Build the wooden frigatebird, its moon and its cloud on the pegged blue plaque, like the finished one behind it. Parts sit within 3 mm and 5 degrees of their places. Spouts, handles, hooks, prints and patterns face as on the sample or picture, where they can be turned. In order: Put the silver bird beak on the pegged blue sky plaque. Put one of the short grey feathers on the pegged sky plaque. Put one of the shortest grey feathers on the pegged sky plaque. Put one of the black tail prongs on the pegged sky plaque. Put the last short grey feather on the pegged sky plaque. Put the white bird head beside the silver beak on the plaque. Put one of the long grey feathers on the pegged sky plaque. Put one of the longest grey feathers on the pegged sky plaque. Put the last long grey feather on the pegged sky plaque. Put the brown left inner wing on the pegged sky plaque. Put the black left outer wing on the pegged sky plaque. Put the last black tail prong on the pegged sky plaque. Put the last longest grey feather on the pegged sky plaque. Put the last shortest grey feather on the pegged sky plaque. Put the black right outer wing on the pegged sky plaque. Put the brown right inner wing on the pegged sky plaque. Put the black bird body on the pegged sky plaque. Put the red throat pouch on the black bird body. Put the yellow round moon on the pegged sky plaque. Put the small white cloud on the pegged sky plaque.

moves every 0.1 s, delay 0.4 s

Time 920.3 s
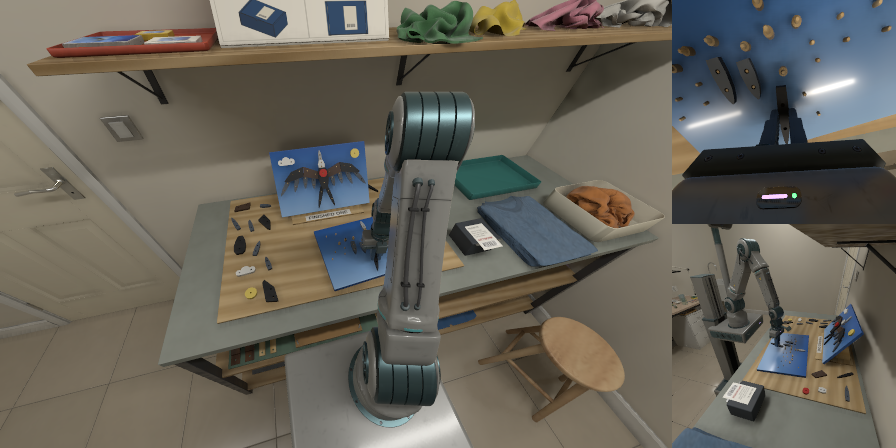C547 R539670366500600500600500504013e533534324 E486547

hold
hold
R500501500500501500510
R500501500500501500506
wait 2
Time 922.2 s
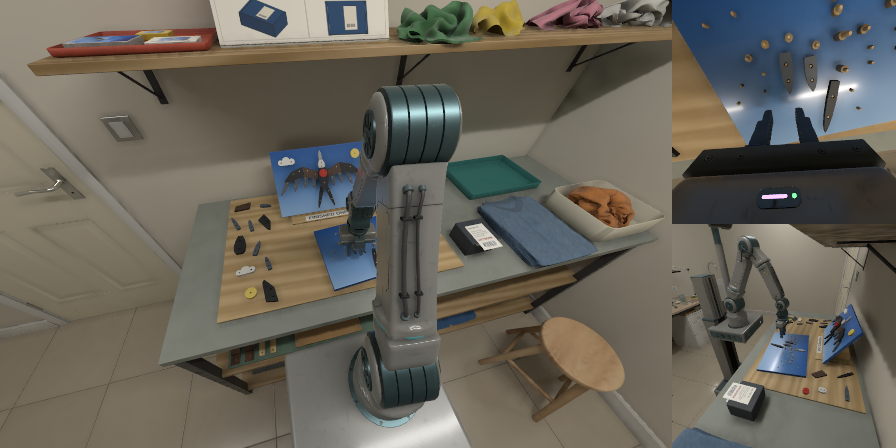C547 R516662366499600500599501513032e523530317 E486547

R433503498500492500500
R433506498500491500500
R433508498501491500500
R434511499501492500500
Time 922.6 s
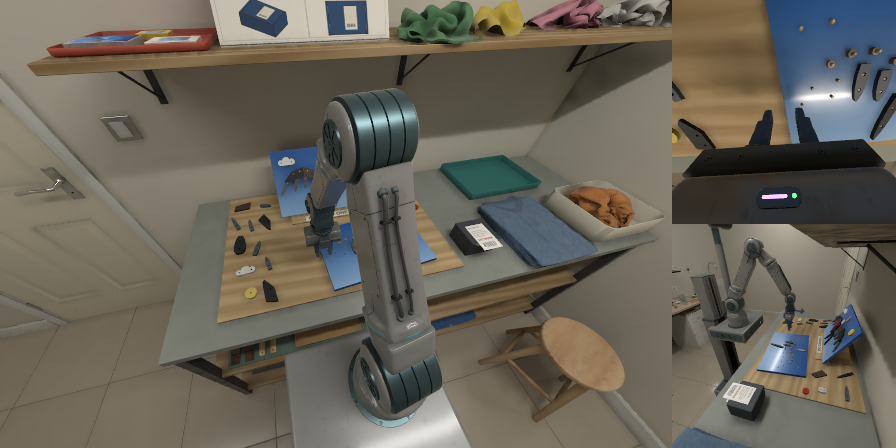C547 R488661365500600499597501525032e511532317 E486547

R441514499501493500500
R452517499500494501500
R470516499500496501500
R486513500
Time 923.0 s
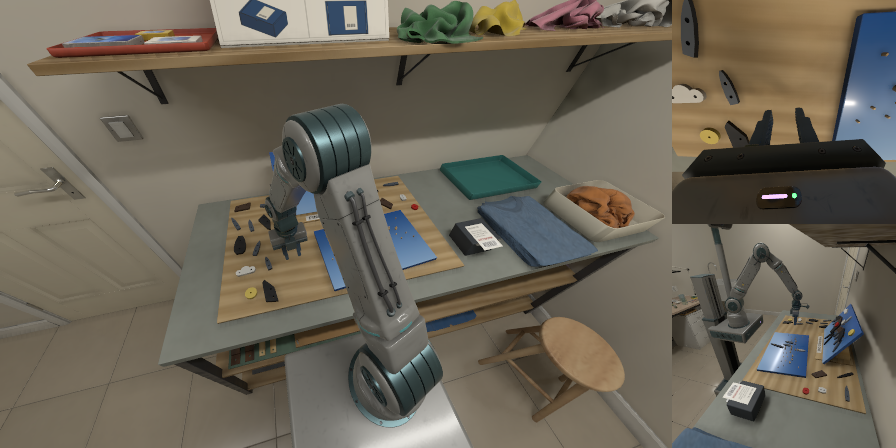C547 R461663364500600500593500537032e497538319 E486547

R496507500
hold
hold
hold
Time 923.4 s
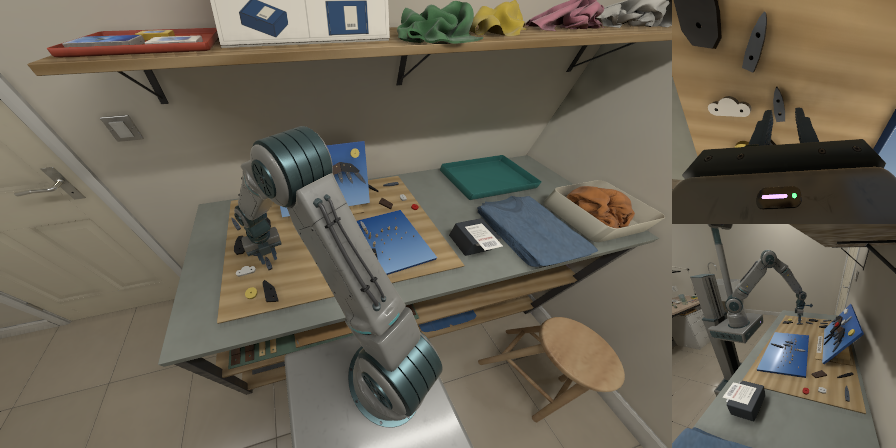C547 R442669364500600500590500544032e486546322 E486547

hold
R500506500500499500500
R500511499
R500511500
R500506500
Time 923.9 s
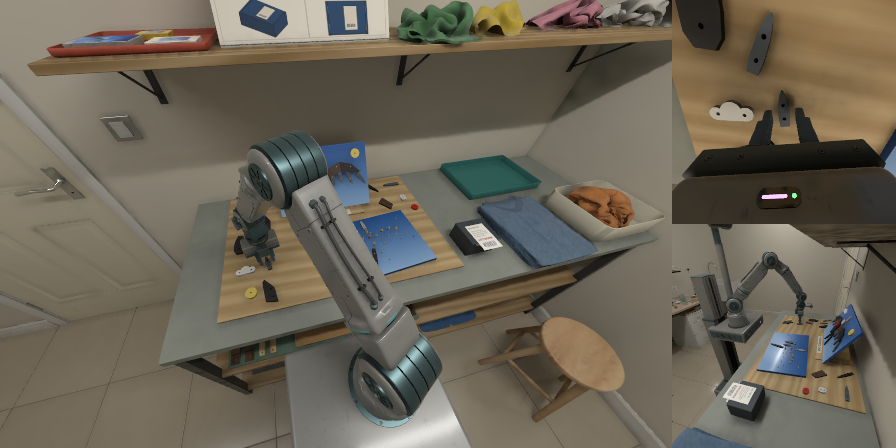C547 R441671364500600500590500544032e484548323 E486547

hold
hold
R501500500500500500468
hold
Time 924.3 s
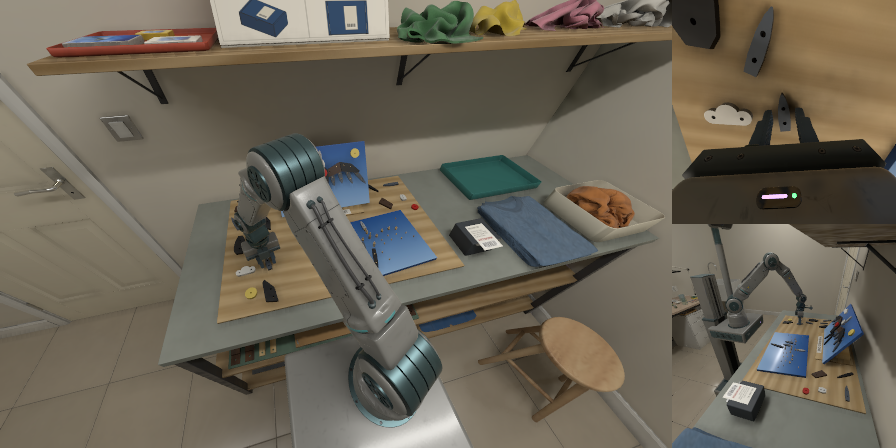C547 R440674364500600500589500545032e483549324 E486547

hold
hold
hold
hold
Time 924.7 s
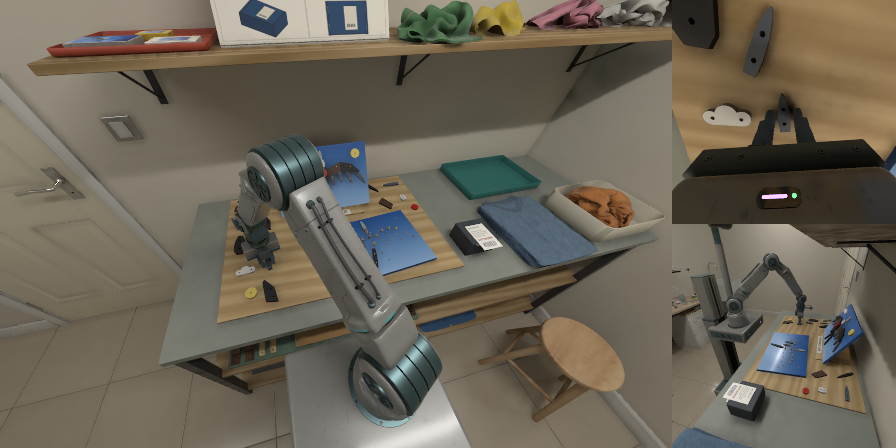C547 R441675364500600500589500545017e483549324 E486547

R500495500
R501489500500501500500
R510480502500508500500
R522475505500517500500
R538474510500529500500
R549477512500538500500
R556481513500544499500
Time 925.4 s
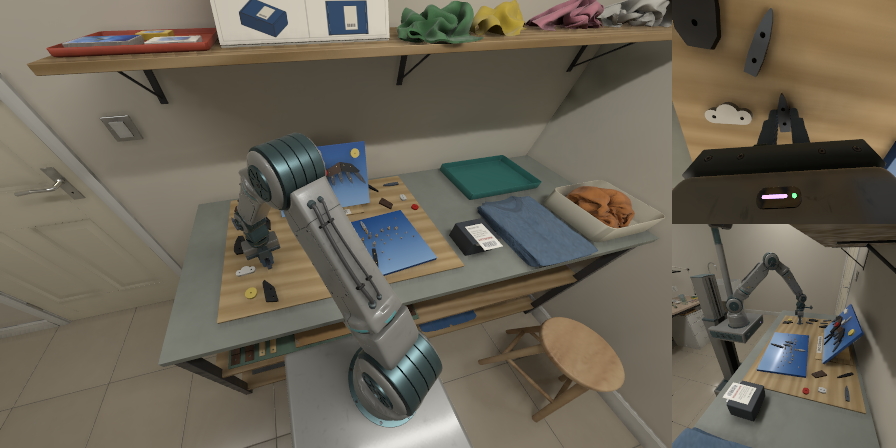C547 R441673364500600500589500545017e484548323 E486547

R558485514500545499500
R557488514499545499500
R557490514500545500500
R557492514500545500500
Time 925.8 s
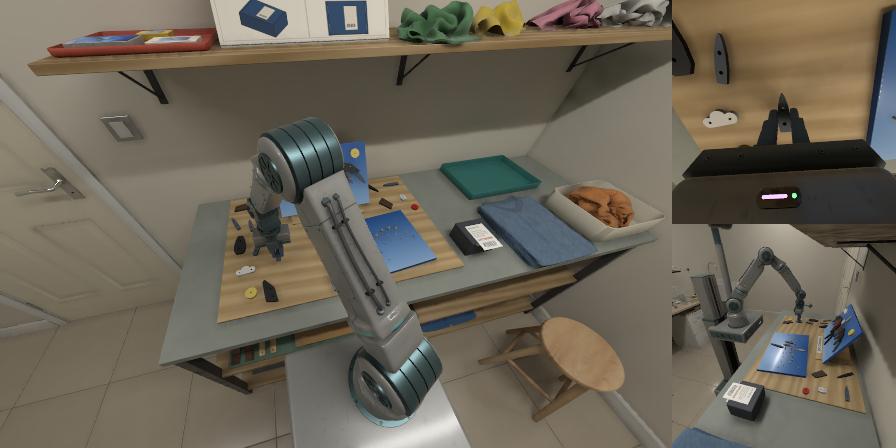C547 R451664366500600500598500518017e491541319 E486547

R557493514500545500500
R557495514499545499500
R557496514500545499500
R557497514500544499500
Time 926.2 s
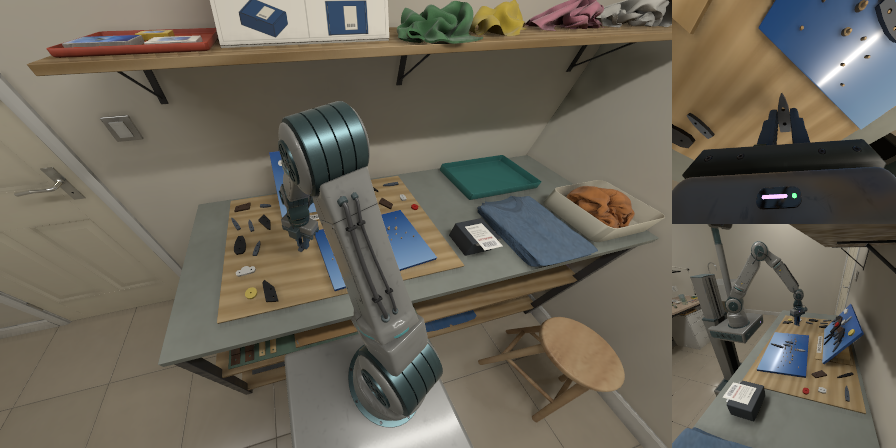C547 R477658372500600500587500450017e499535316 E486547

R557498514500544500500
R557500515500544500500
R557502514500545499500
R557504514500545499500
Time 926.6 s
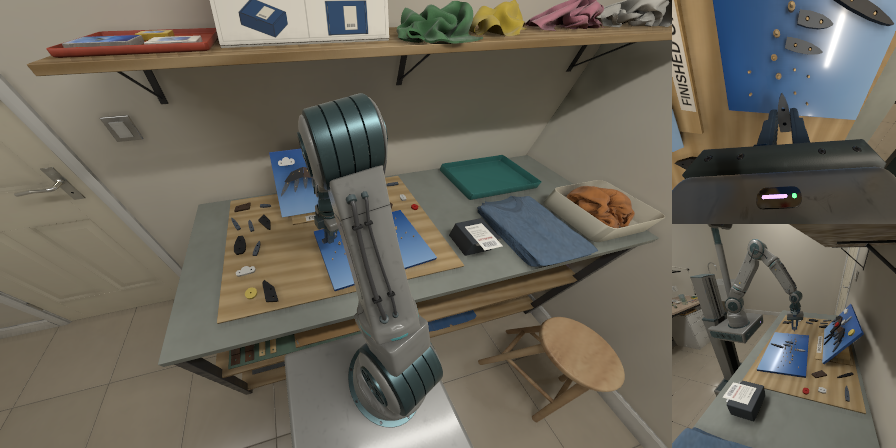C547 R500656378500600500541500409017e505534317 E486547

R556505514500545499500
R557509514500544499500
R555513515500543499500
R548519512500537500500
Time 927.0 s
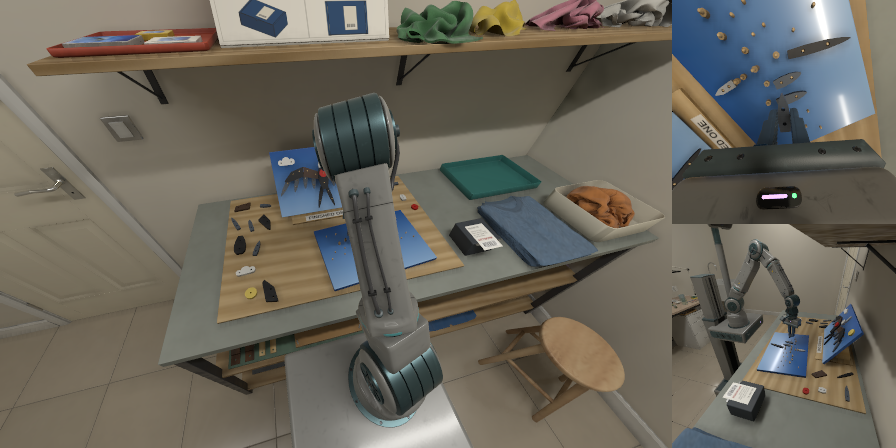C547 R523655383500600500480500402017e509535322 E486547

R537522510500530500500
R522520505501518500500
R510514503501508499500
R502507500
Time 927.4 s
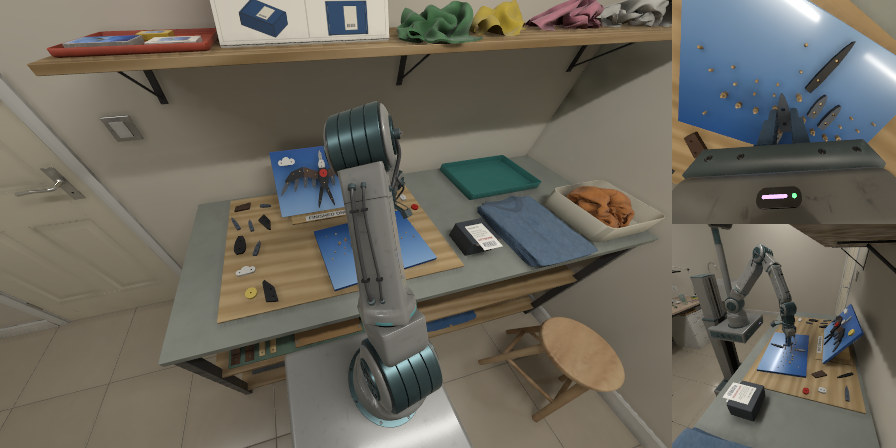C547 R545659389500600500427500432017e512542332 E486547

R500502500500500500500
hold
hold
hold
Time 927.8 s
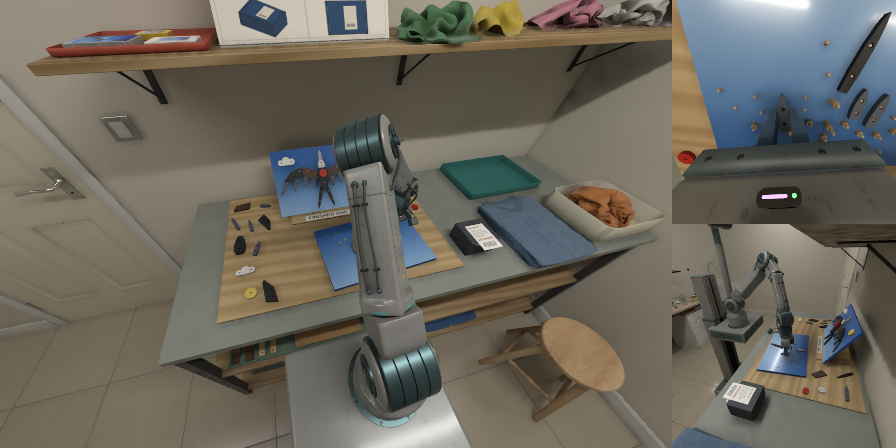C547 R556666391500600500410500456017e515549340 E486547

R500503499
R500505499
R500507499
R500506500
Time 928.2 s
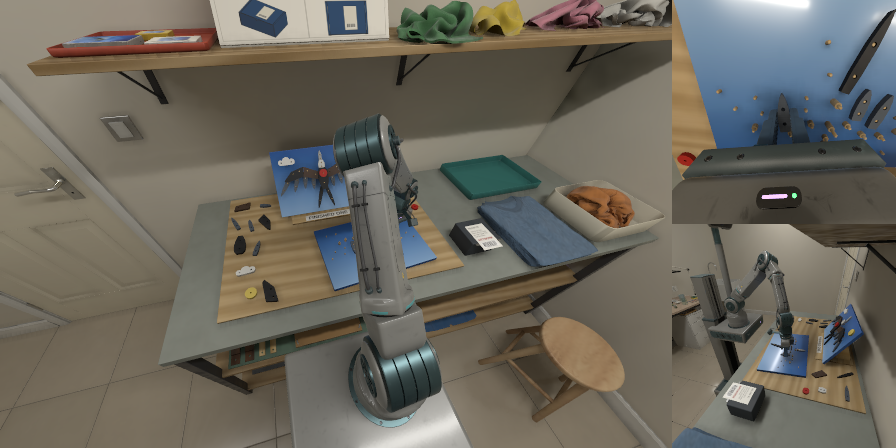C547 R556667392500600500410500456017e516549340 E486547

R500508500
R500510500
R499509500
hold
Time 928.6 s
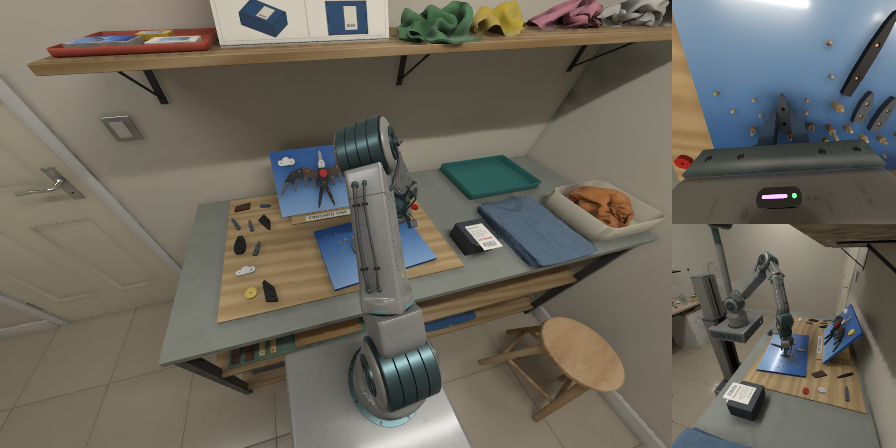C547 R556669391500600500410500456017e516550341 E486547

R499503500
R499502500
hold
hold
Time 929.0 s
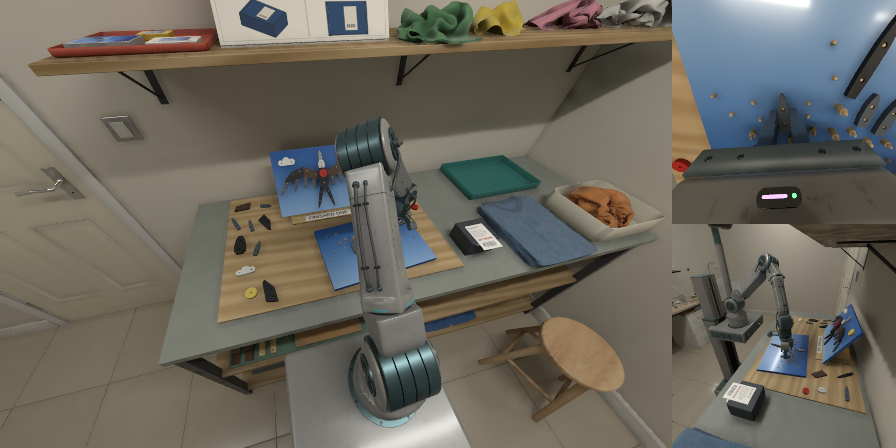C547 R556671392500600501410500456017e516551342 E486547

R499501500499500500510
R499501500499500500506
hold
hold
R500497500
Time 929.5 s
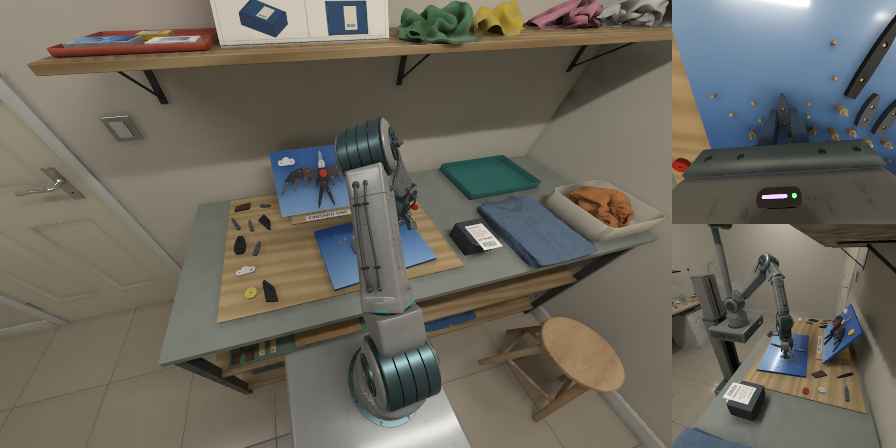C547 R556671391500600501410500456017e516551342 E486547

R500492500501500501500
R503485506502501501500
R508479517503503502500
R514479534504504502519
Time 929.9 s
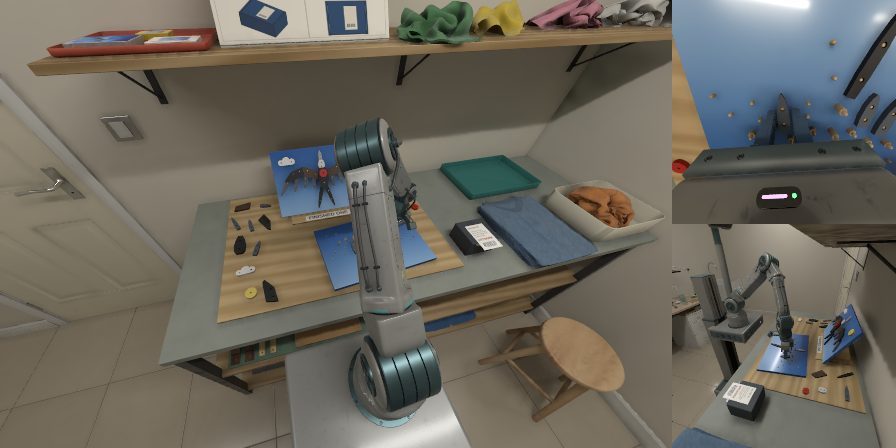C547 R556671391500600500410500456023e516551342 E486547

R520484550506506503500
R524490560508507503500
R526495564509508503500
R526498564510508503500
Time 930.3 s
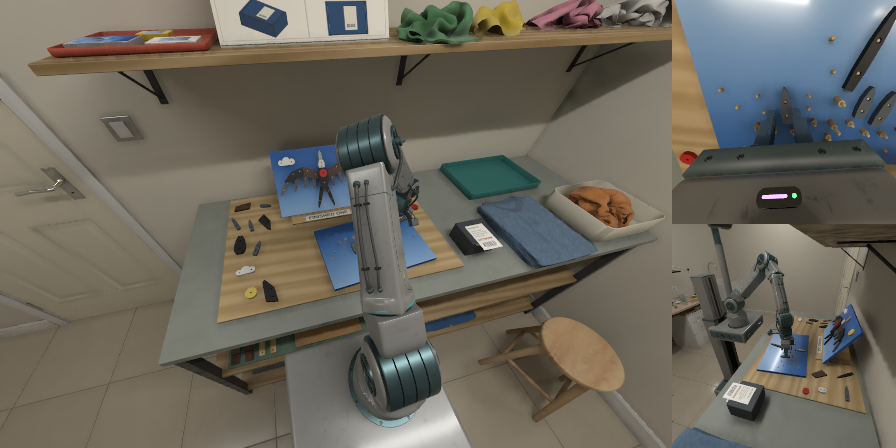C547 R556667393499600501410500457023e517549341 E486547

R526502564510508503500
R526505564510508503500
R526508565510508502500
R524511560509507502500
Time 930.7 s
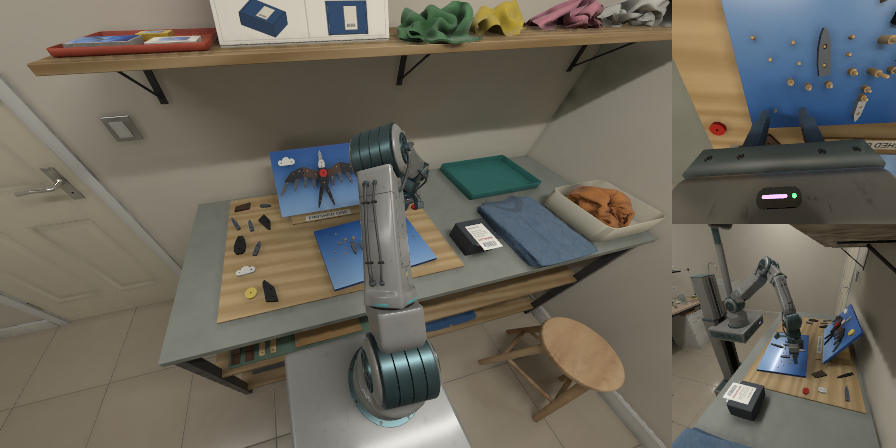C547 R566661416495599512406500466042e524557348 E486547

R521514553508507501500
R515515538507505501500
R509514523
R504510510503501500500
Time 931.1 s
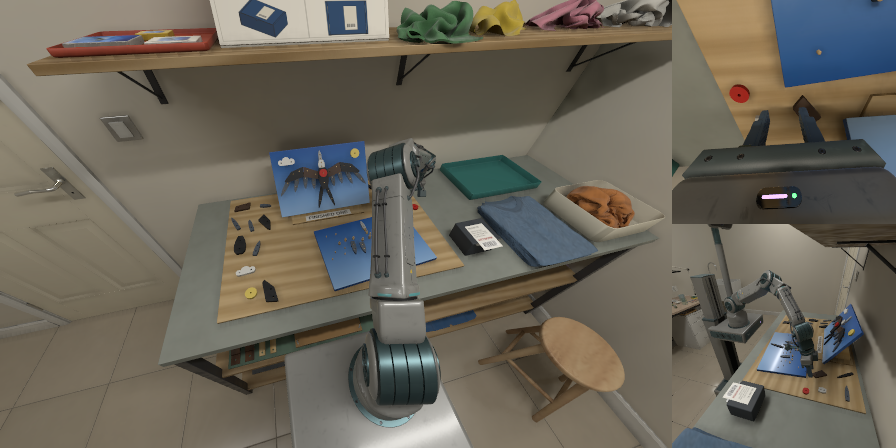C547 R576662441494597524403500476042e535572358 E486547

R501505504501501500500
hold
hold
hold
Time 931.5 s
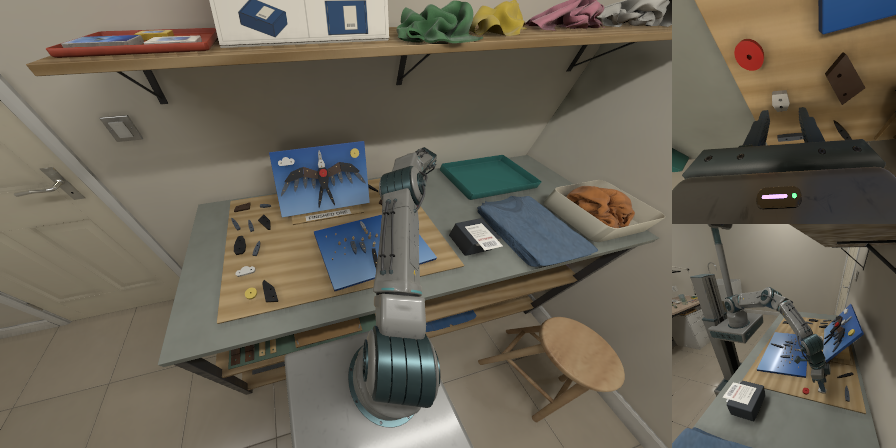C547 R582667456494594532402500482042e545589363 E486547

hold
R501504500
R501509499500499500500
R501512499
R500511500
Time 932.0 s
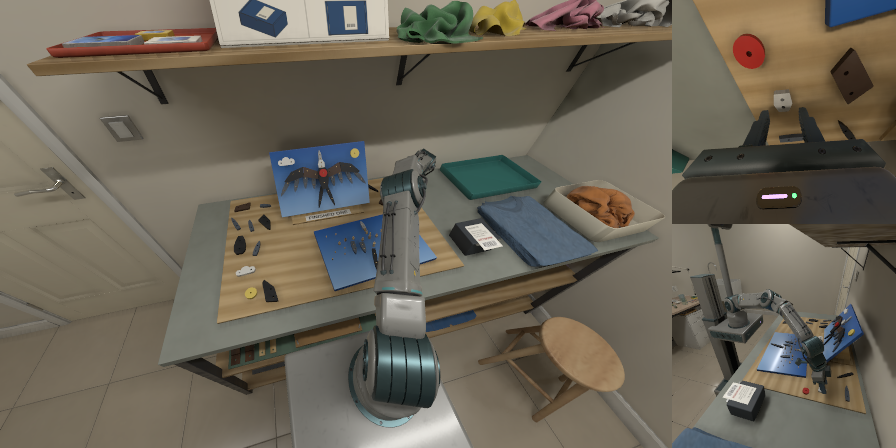C547 R583669458494594533401500483042e545591363 E486547

R500507500
R500504500
hold
R500501500
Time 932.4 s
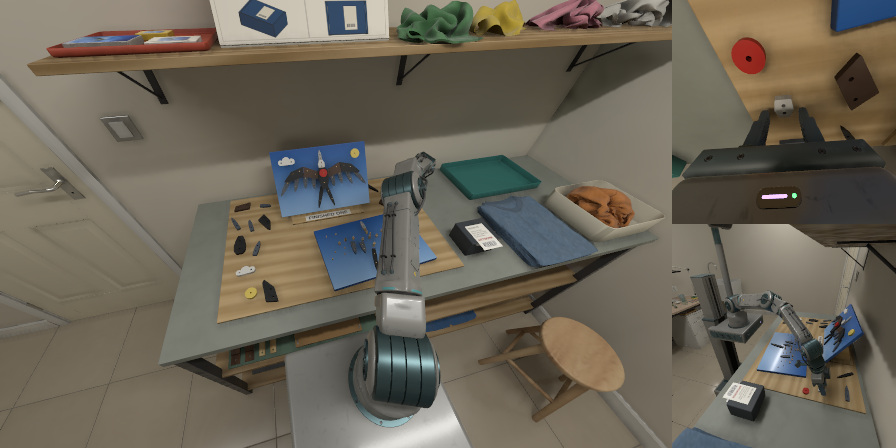C547 R583672458494594533402500483042e546592364 E486547

R500500500500500500471
hold
hold
hold
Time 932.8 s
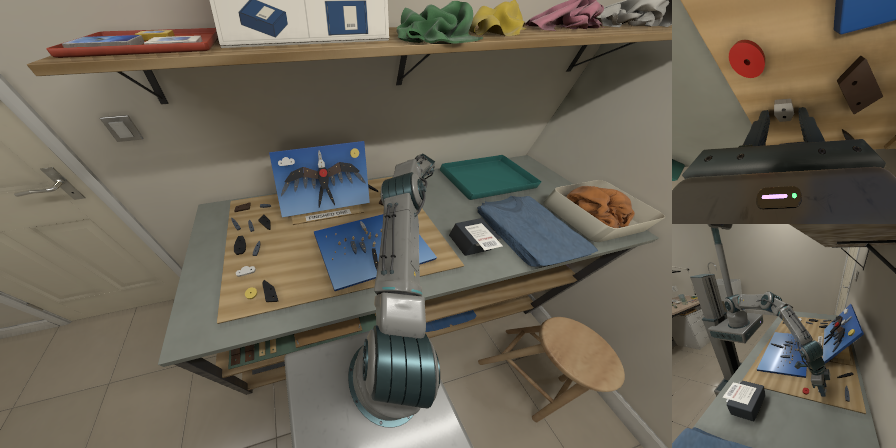C547 R583674458494594533402500482042e546593364 E486547

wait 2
R500495500
R499490499
R494480493
R487474485500499500500
R475472472500498500500
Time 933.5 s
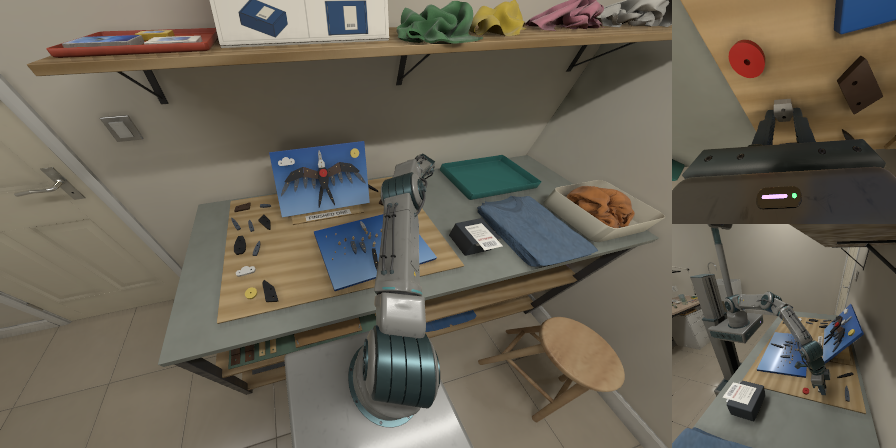C547 R583674458494594533402500482026e546593364 E486547

R466477461500497500500
R460483455500496500500
R458488452499496500500
R458493452499496500500
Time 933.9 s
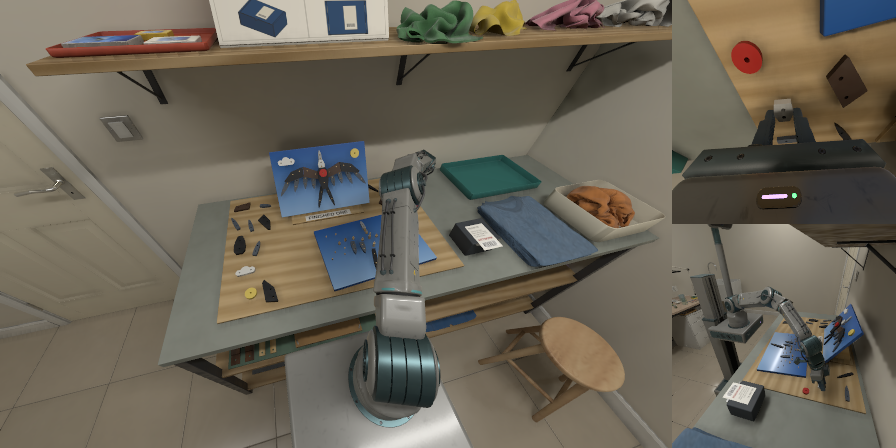C547 R581667455494594534402500482026e543585362 E486547

R458495452499497500500
R458497452499497500500
R458500452499497500500
R458503452500496500500
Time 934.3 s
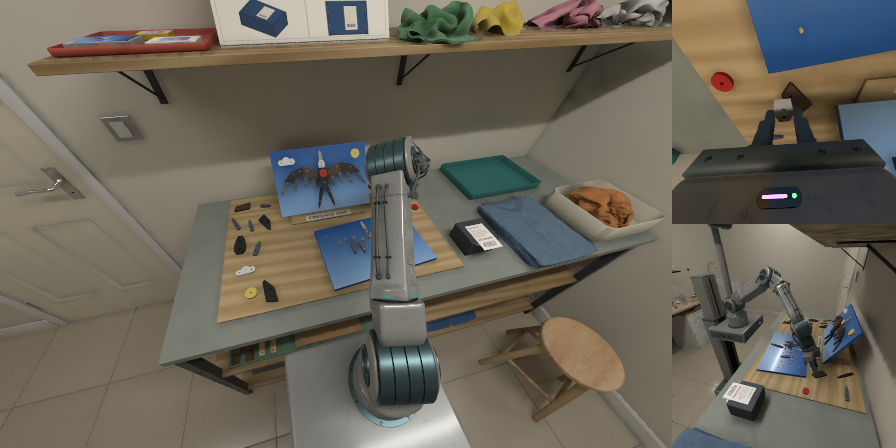C547 R566660439492594534403500478026e531563353 E486547

R460506453500496500500
R465508459499497501500
R471511467499498501500
R482511480499498500500
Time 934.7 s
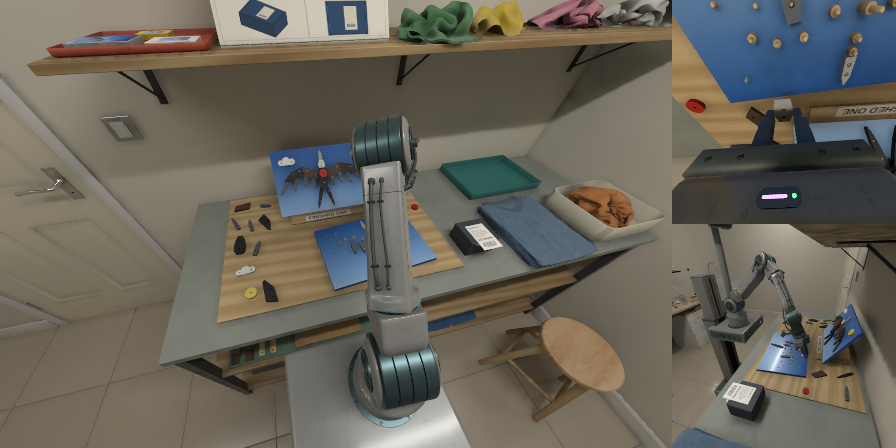C547 R550659420491594533404500473026e522548340 E486547

R491510489
R497506496
hold
hold
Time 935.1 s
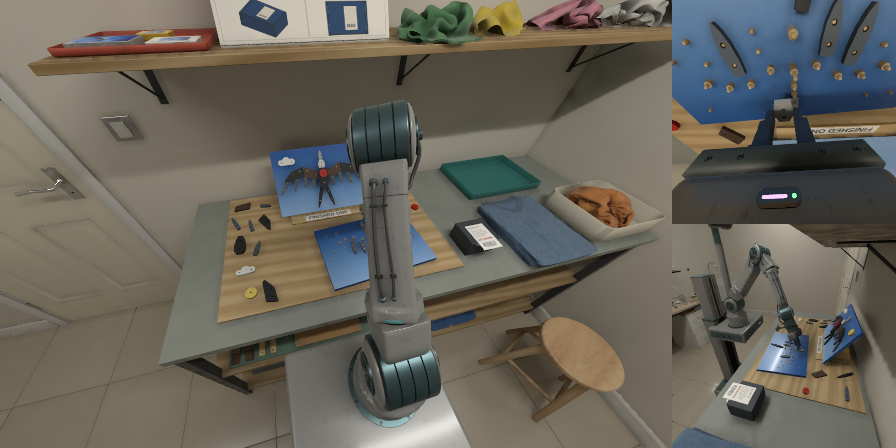C547 R535661403489594533405500469026e520540331 E486547

hold
hold
R500502501
R500503501
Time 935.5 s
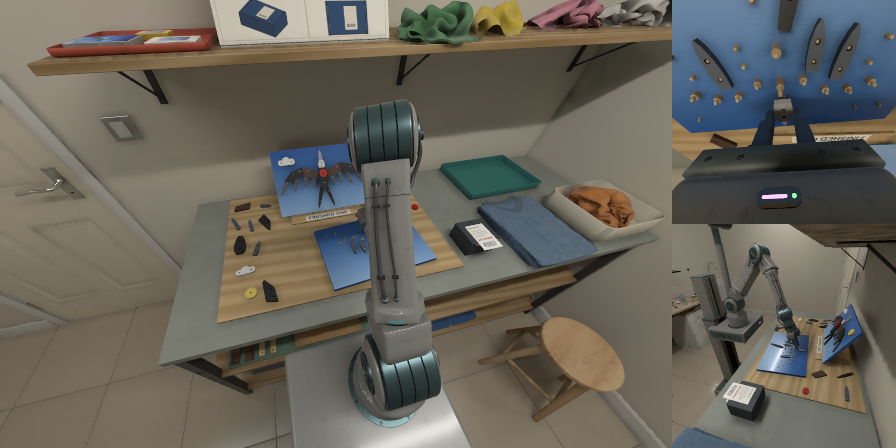C547 R533664400489594532405500468026e520539331 E486547

R500505501
R500506500
R500508500
R500509500
R500508500
hold
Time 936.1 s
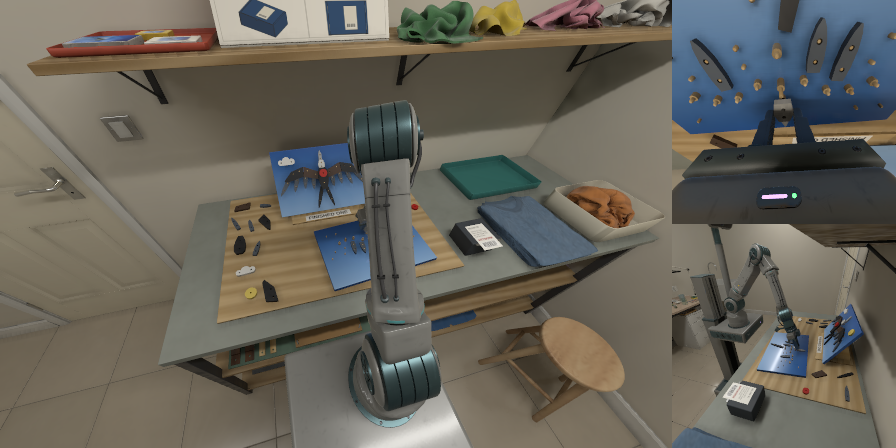C547 R533665401489594532405500468026e520540332 E486547

R500503500500500500500
R500501500
hold
hold
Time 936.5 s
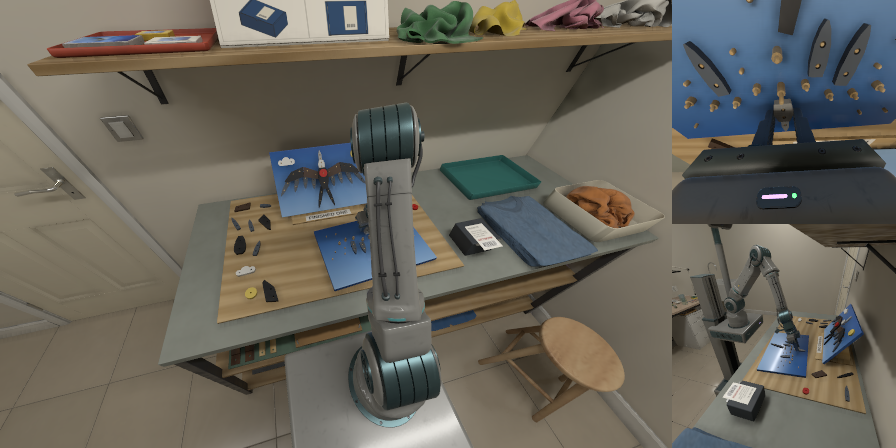C547 R533668401489594532405500468026e522541333 E486547

R500501500500500500510
R500501500500500500506
R500499500
R500494500
R498488500500499500500
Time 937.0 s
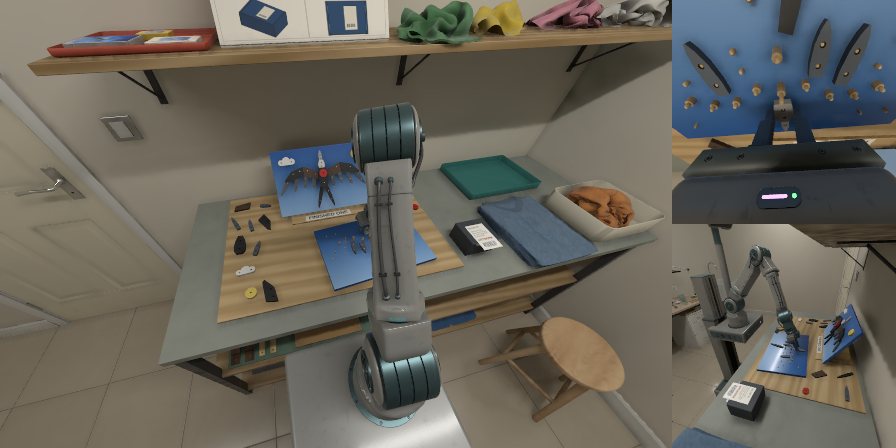C547 R533668401489594533405500468031e522541333 E486547

R488483501499491499500
R476481502498481499500
R459484504497469498500
R448487504496460497500
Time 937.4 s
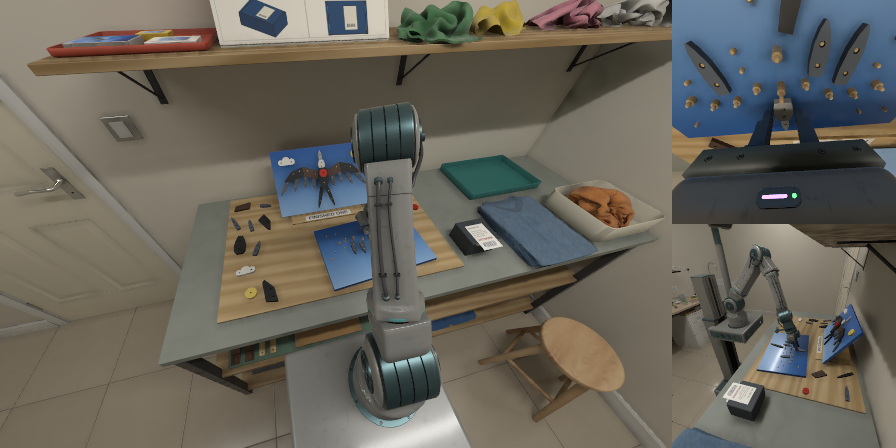C547 R533667401489594532405500468032e521541333 E486547

R441491504496455496500
R441493504496454495500
R442496504497454495500
R441496504498454494500
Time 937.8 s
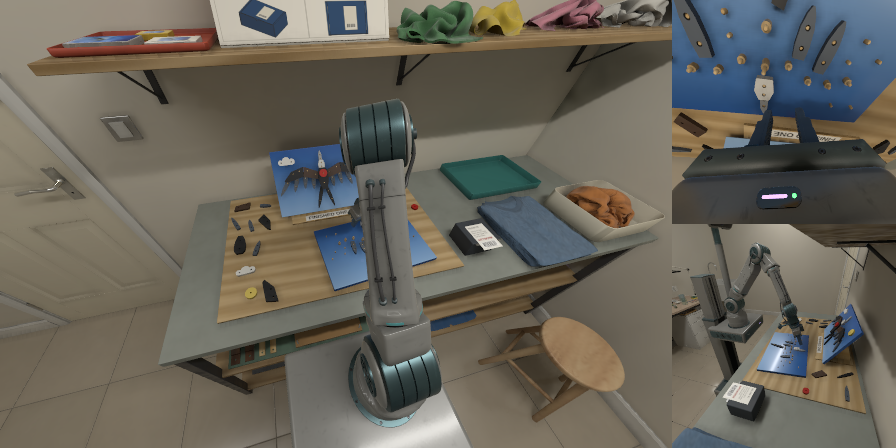C547 R521660402482595525419501441032e517539330 E486547

R441498504499455494500
R441499504499455494500
R442500505500455495500
R442501505502455495500
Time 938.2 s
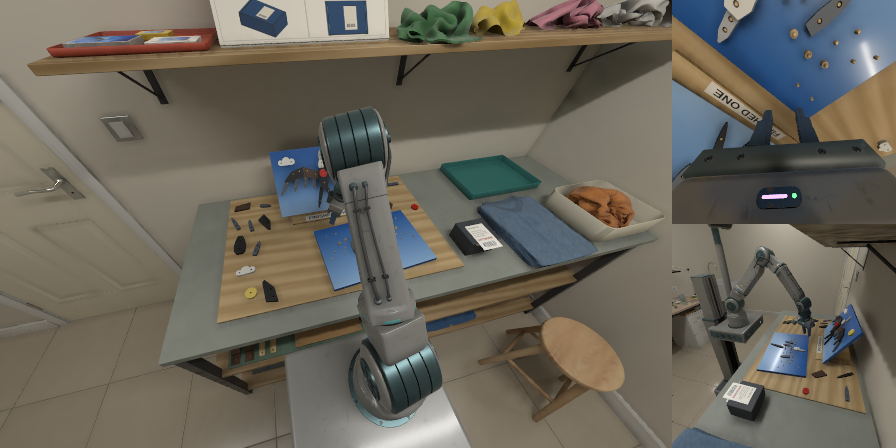C547 R498657404479597507470501405032e509543332 E486547

R442502505503455495500
R441503504504454495500
R441504505505454496500
R442505505505455497500
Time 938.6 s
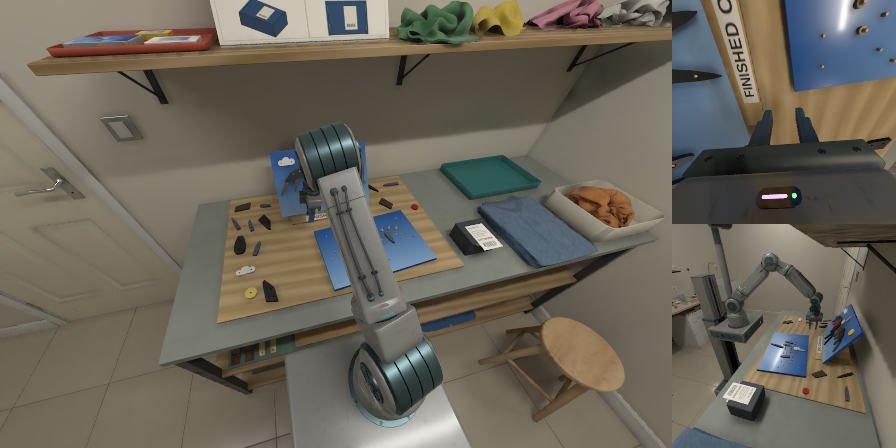C547 R474657406487599495532500405032e499550335 E486547

R442507505505455498500
R442509506506455498500
R441511505507455500500
R443514505507456501500
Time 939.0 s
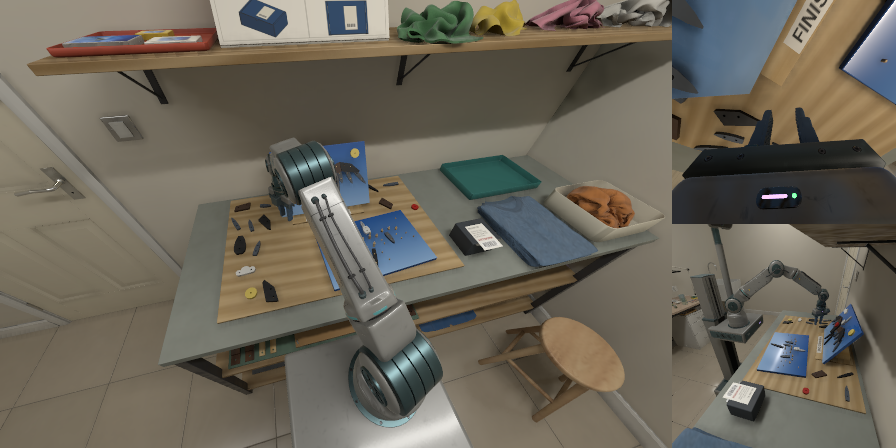C547 R451658408497600496582500443032e488560338 E486547

R450518505506461501500
R460521504504468501500
R474519502503480501500
R487514501501490501500
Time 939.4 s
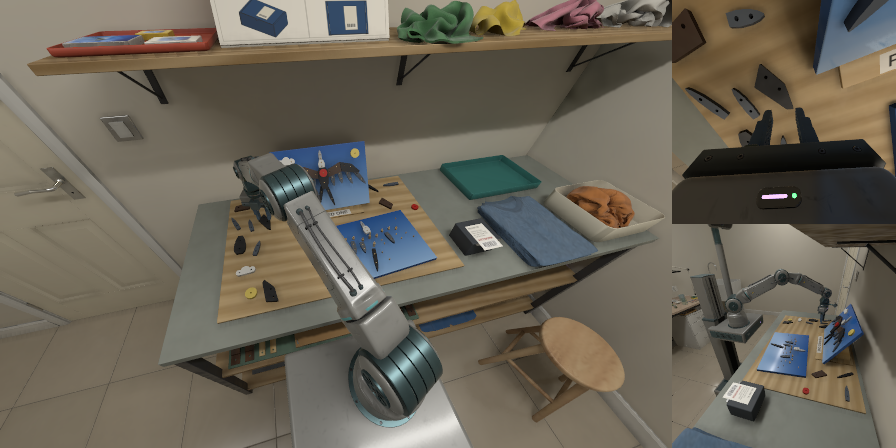C547 R427662410500600503600500502032e478573341 E486547

R497507501
hold
hold
hold
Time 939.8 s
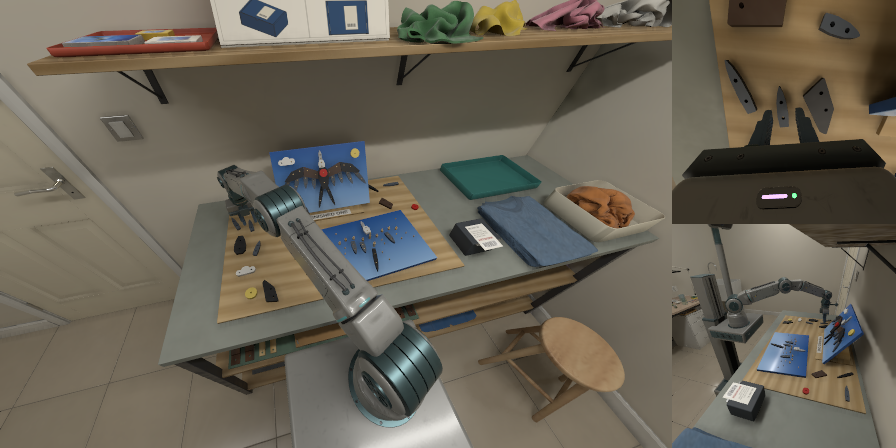C547 R413669411497600508592500540032e471587342 E486547

hold
R500506500
R500511500
R500511500
R500505500
